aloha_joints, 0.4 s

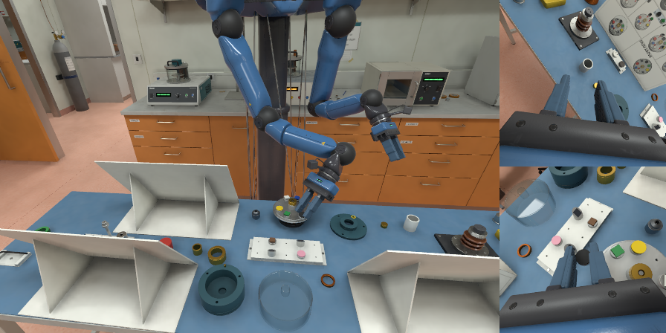R joints -38 25 65 -47 -97 -82, 554 -48 102, 36 -65 -67, -88 -48 -1, 23. L joints 15 -18 135 0 -72 -160, 448 314 204, 68 19 -70, 48 -84 24, 40. Torso joints 793. Base. Camera 1147 -290 647, -85 11 -51, 15 99 -3
[0.256, -0.316, 2.357, -0.008, -1.251, -2.786, 0.43, -0.670, 0.433, 1.126, -0.828, -1.687, -1.440, 0.25, 0.793, 0.000, 0.000, 0.000]

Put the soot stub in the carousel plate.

[0.256, -0.315, 2.356, -0.008, -1.251, -2.786, 0.43, -0.691, 0.477, 1.001, -0.772, -1.820, -1.210, 0.00, 0.793, 0.000, 0.000, 0.000]
